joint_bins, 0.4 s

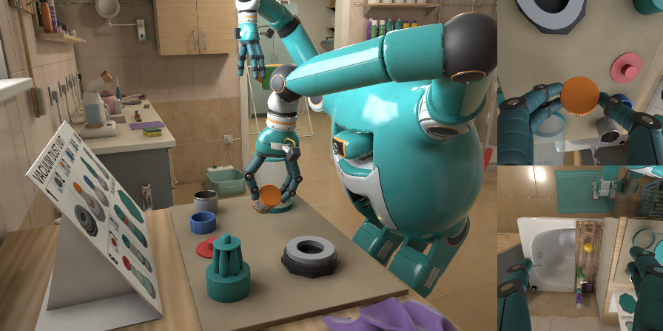R joints 37 134 23 108 -37 103 129, 319 -302 336, 0 0 -100, 0 100 0, 126, tips 0 -75 146, 12 74 147, -12 74 147. L joints 136 73 -102 116 -73 67 60, 478 149 117, 12 -13 -98, 99 -10 14, 42, tips 0 30 145, 12 -30 146, -12 -29 146. Torso joints 402. Base. Camera 814 835 417, -37 -88 -30, -92 40 -3

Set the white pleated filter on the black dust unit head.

128 128 128 128 128 128 128 255 128 128 128 128 128 128 128 128 128 141 121 120 136 109 165 125 55 128 128 128 128 128 128 128 128 128 128 128 128 128
